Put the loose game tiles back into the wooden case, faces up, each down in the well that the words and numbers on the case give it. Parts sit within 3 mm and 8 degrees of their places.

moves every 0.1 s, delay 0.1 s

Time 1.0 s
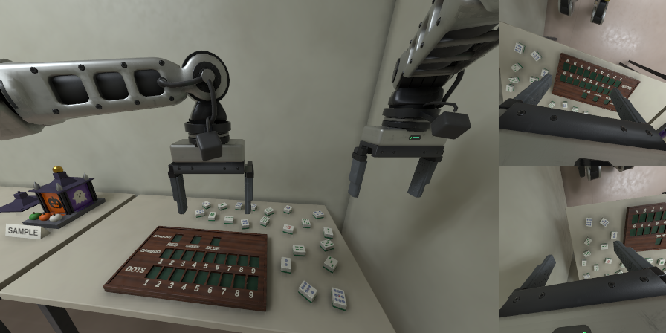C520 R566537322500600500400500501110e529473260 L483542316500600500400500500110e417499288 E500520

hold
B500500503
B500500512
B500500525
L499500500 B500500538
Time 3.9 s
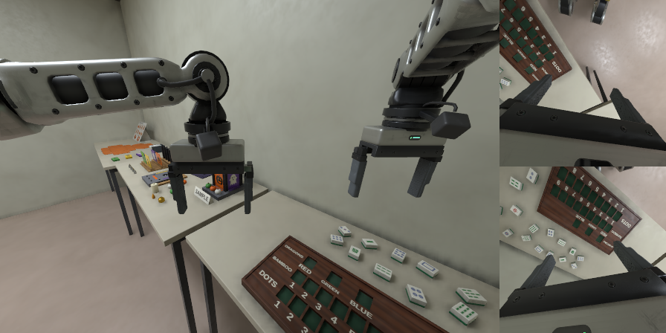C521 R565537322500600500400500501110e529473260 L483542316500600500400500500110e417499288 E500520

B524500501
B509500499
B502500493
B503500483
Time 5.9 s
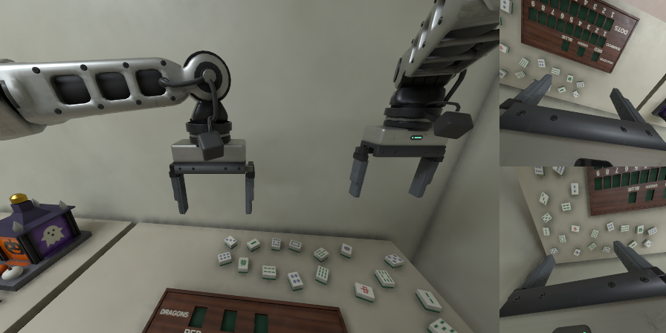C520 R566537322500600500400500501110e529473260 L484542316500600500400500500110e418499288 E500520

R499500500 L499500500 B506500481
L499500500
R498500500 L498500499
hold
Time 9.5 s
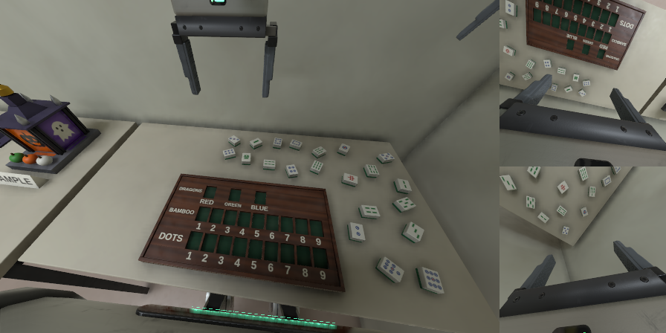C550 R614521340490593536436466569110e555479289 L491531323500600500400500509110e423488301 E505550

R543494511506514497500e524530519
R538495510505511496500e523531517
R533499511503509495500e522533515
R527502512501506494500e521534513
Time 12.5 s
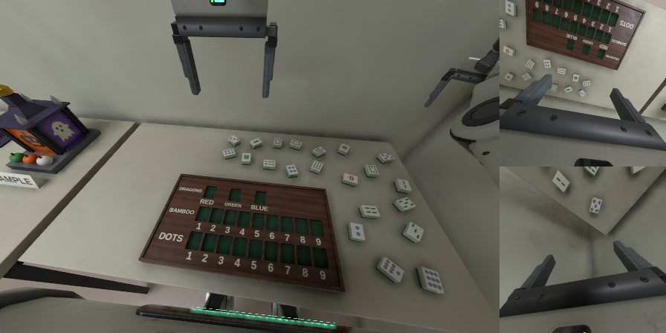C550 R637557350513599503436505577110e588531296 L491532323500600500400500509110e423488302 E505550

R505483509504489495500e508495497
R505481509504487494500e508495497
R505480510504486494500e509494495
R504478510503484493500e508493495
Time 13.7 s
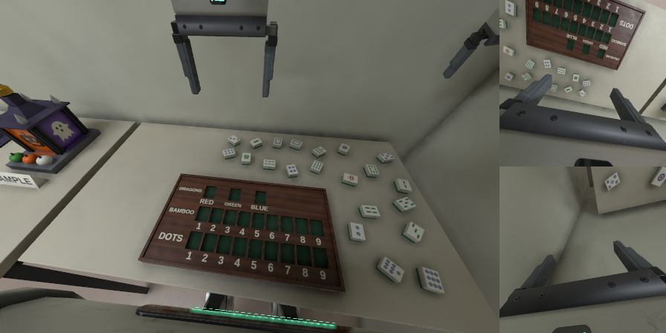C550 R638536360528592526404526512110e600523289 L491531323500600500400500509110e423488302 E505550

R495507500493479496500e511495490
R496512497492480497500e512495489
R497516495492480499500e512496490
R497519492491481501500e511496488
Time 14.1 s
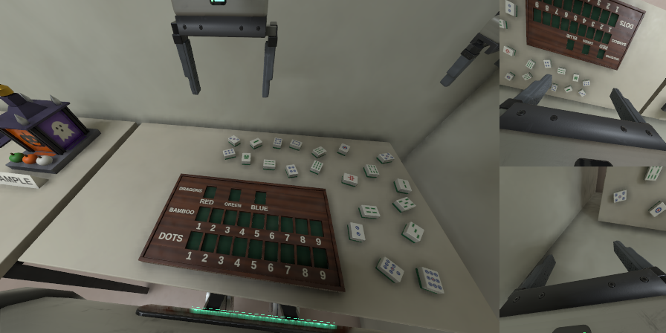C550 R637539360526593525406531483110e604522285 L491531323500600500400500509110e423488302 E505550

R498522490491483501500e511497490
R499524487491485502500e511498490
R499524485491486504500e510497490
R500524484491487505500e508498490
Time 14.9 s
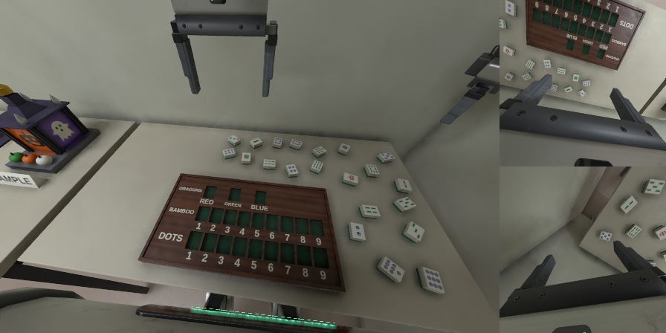C550 R636558349510599509422513439110e612520276 L491531323500600500400500509110e423488302 E505550

R501516487495495505500e504498494
R501513488496496504500e504500494
R501511490497497503500e503501495
R501507493498498502500e502499496
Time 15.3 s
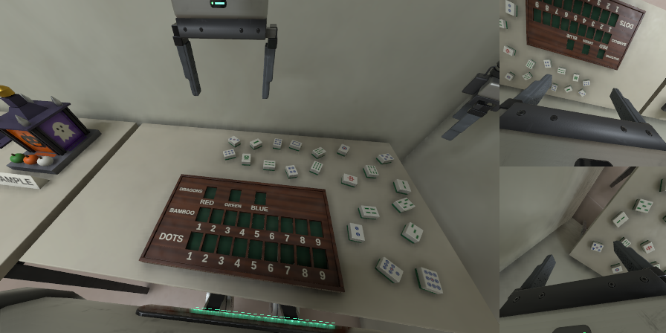C550 R637567342502600501427502432110e615520273 L491532323500600500400500509110e423488302 E505550

R501503496e502500498
R500501498500500501500e501500499
hold
hold
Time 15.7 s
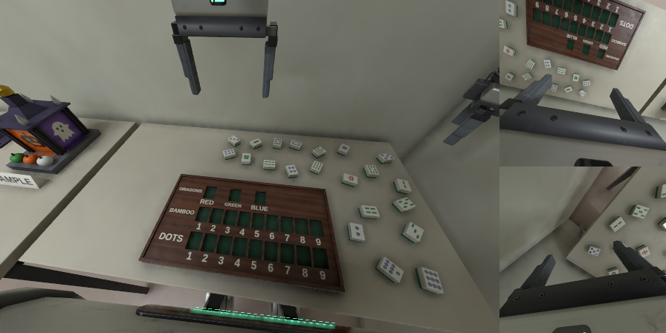C550 R637567341500600500428500431110e615519272 L491531323500600500400500509110e423488302 E505550

hold
R499501500500499500460 L502503500500496500460e501496500
R498503499500497500460 L504506501500492500460
R497505496500496500460 L508511502500487500464
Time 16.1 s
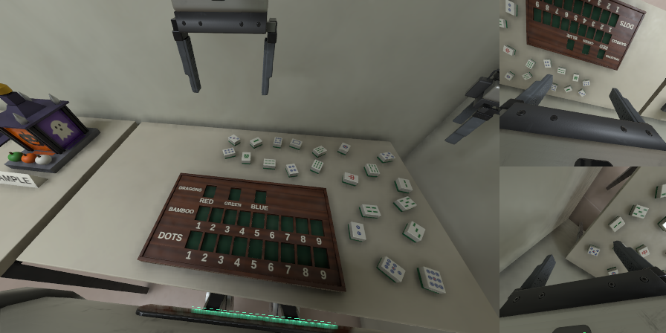C550 R637567341500600500428500431108e616519272 L491531323500600500400500507092e423488302 E505550

R495507494500495500479 L511517504500483500500
R493508493500495500500 L514521505500481500500
R492509493500495500500 L516523505500481500500
R492510492500495500500 L517524505500481500500
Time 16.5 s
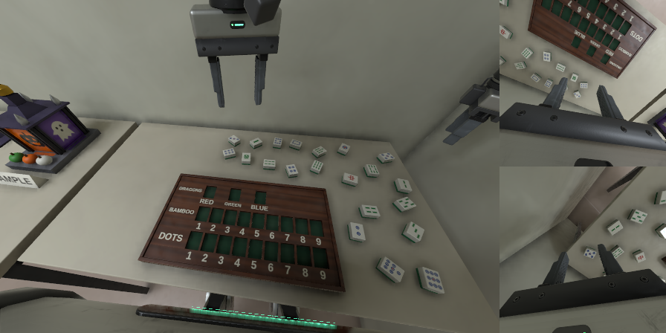C550 R634571338500600500434500425056e619521267 L497539325500600500402500480056e429489304 E505550

R492510492500495500500 L517524505500481500500
R492510492500494500500 L516524505500482500500
R492510493500494500500 L517524505500482500500e516505505
R492510493500495500500 L517524506501481499500e517504504
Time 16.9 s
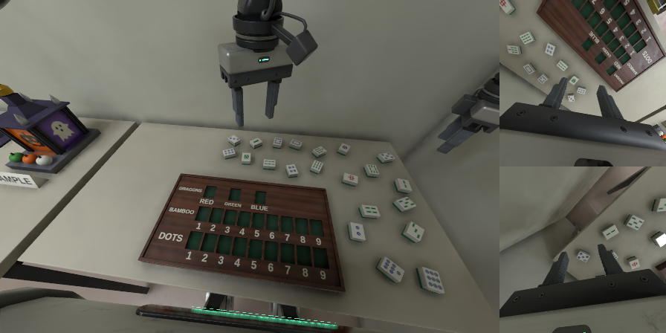C550 R630575335500600500440501420056e621523263 L504550327500600500411499454056e436492307 E505550

R493510492500495501500 L517524506501481499500
R492510492500495501500 L516524505500482500500
R492510492500495500500 L517523505500482500500
R492510492499494500500 L517524505500481500500
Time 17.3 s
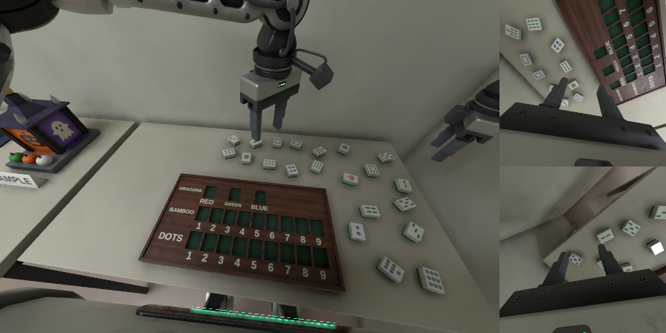C550 R627579332500600501446500416056e623524259 L511560329500600500427500431056e444495309 E505550

R492510492499494500500 L517524505500481500500
R492510492500495500500 L516524505500482500500
R492510492500495500500 L517523505501482499500
R492510492500495500500 L517524505501481499500
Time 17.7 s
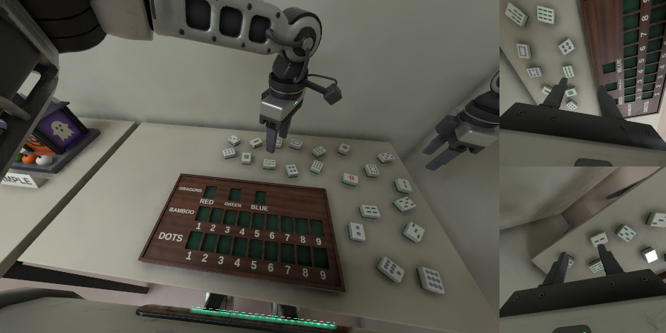C550 R624584328500600500454500411056e624525256 L518570331500600500449499414056e452500310 E505550

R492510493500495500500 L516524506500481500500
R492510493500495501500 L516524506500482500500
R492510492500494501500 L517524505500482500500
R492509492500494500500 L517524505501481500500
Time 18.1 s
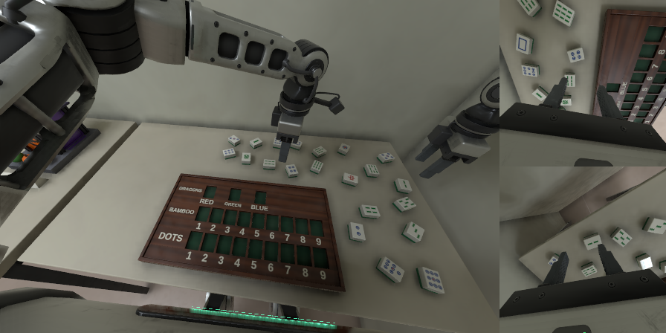C550 R620588325500600500461500408056e625526253 L525581334500600500475500403056e461507310 E505550

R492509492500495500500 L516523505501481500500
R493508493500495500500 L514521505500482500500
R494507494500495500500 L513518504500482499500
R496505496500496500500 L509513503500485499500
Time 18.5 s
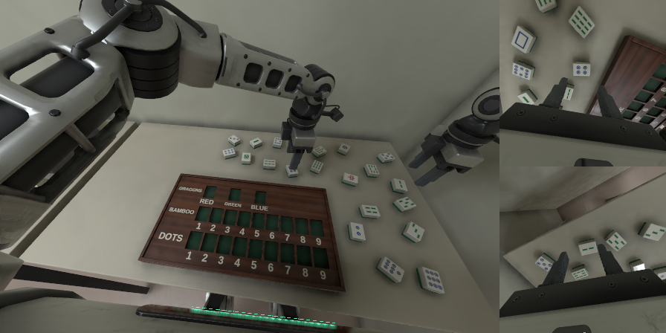C550 R617592322500600500468500405056e626527251 L532590336500600500503500400056e470514309 E505550

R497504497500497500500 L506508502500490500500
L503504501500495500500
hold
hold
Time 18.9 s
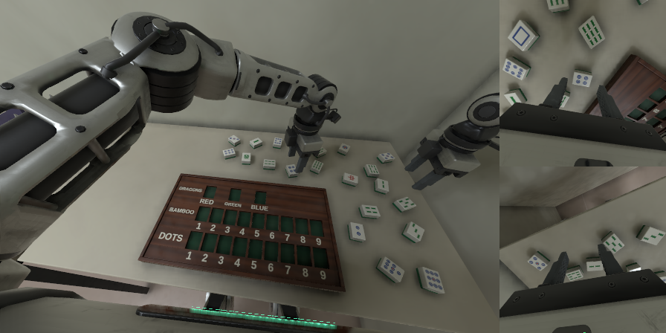C550 R616593321500600500472500404056e626527250 L534594336500600500516500401056e472516309 E505550

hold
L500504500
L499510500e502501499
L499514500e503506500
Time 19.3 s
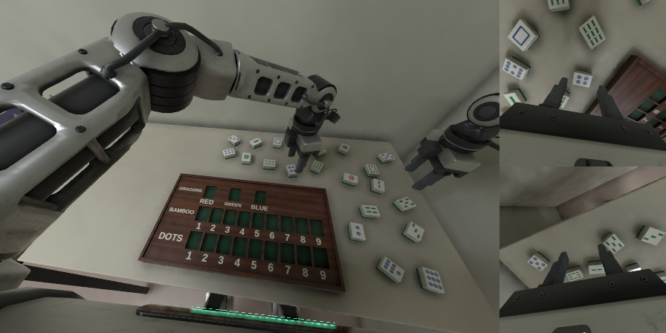C550 R616593321500600500472500404056e626527250 L534594337500600500516500401056e472516309 E505550

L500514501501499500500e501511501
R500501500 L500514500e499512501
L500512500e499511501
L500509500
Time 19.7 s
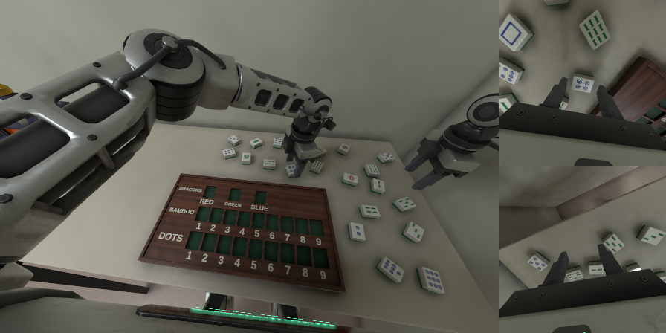C550 R616593321500600500472500404056e626527250 L534600337500600500517500401056e472520309 E505550

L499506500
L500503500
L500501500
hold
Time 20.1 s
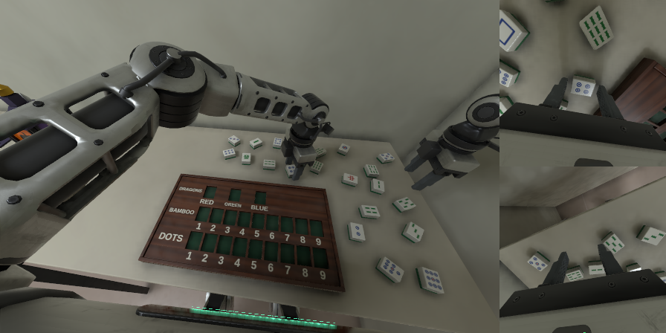C550 R616594321500600500472500404056e626528250 L534603337500600500517500401056e472523309 E505550

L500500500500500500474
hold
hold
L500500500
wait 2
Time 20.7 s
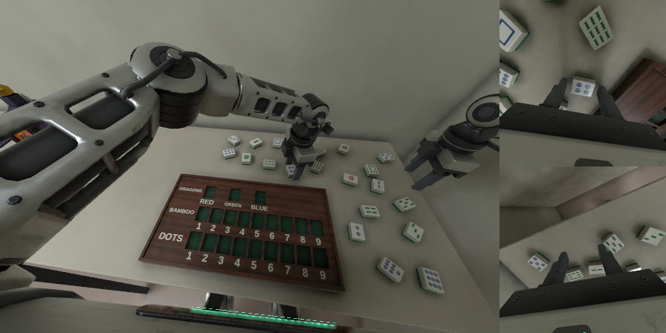C550 R616594321500600500472500404056e626528250 L534603337500600500517500401040e472523309 E505550

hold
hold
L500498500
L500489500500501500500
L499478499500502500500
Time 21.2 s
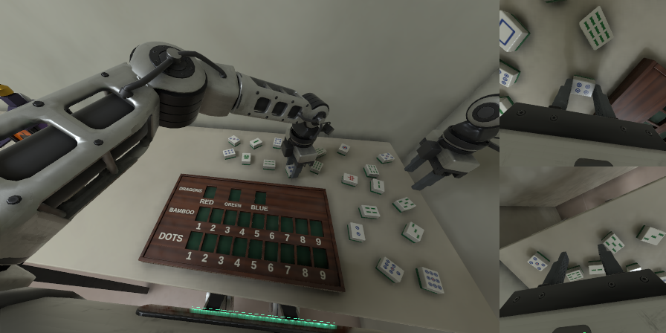C550 R616594321500600500472500404056e626528250 L534603337500600500517500401039e472523309 E505550

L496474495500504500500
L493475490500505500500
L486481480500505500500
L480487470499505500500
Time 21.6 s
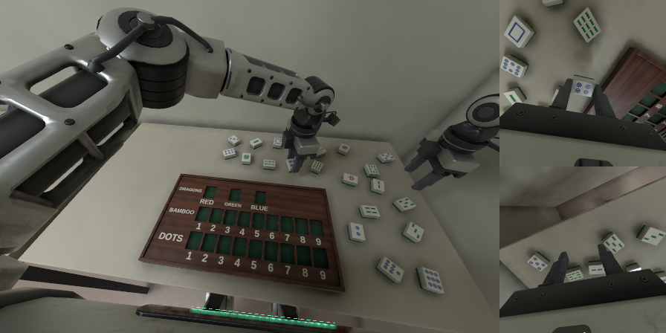C550 R616594321500600500472500404056e626528250 L531592332500600501510501400039e466513310 E505550

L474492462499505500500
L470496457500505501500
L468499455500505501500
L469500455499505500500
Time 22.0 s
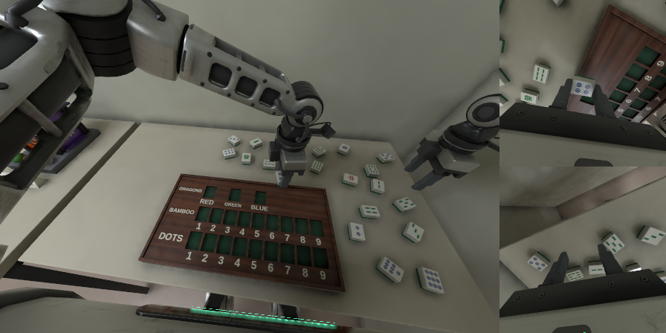C550 R616594321500600500472500404056e626528250 L518589315500600501502501400039e453503311 E505550

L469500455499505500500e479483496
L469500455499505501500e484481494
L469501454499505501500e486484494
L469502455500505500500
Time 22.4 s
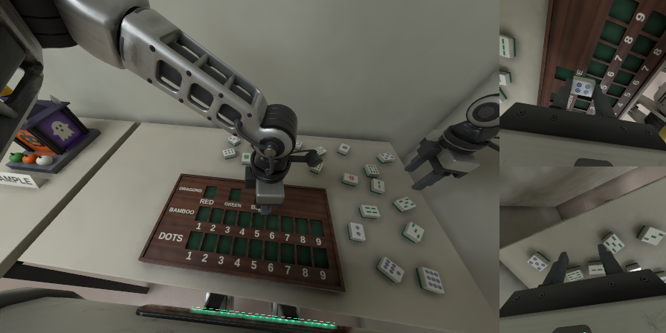C550 R616594321500600500472500404056e626527250 L507589298500600501495501400039e447497309 E505550

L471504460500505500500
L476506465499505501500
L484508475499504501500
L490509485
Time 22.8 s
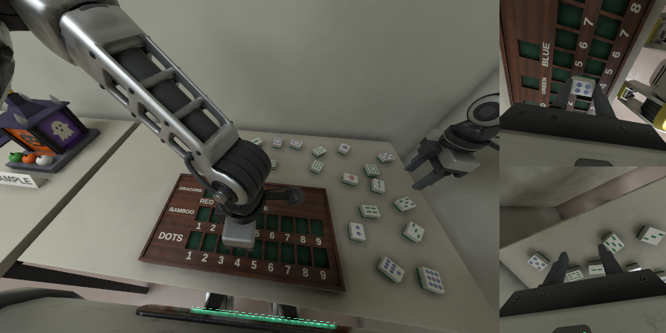C550 R616593321500600500472500404056e626527250 L495591282500600500488500401039e443493308 E505550

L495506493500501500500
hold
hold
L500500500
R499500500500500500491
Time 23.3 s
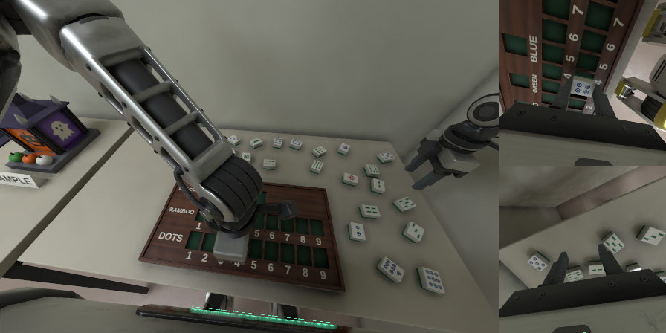C550 R616593321500600500472500404056e626527250 L493593279500600500487500401039e444494308 E505550

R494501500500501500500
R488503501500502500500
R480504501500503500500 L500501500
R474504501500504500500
